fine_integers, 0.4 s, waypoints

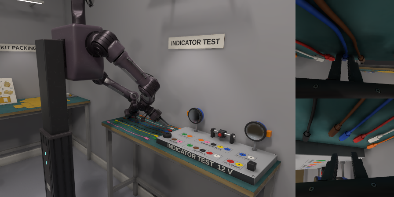R 537 -213 856, 45 -65 -61, 82 57 0, 26. L 541 205 815, 27 74 -61, -94 35 0, 12. Base. Camera -464 -1091 1316, 67 71 -21, 73 -68 1
53666,-21294,85598,10596,20234,-5180,2551,54091,20450,81527,-13210,18966,6535,1158,0,0,0

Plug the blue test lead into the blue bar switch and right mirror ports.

53904,-21261,85131,11401,19926,-5584,2551,54283,20136,82854,-13532,20392,5448,0,14,-4,1
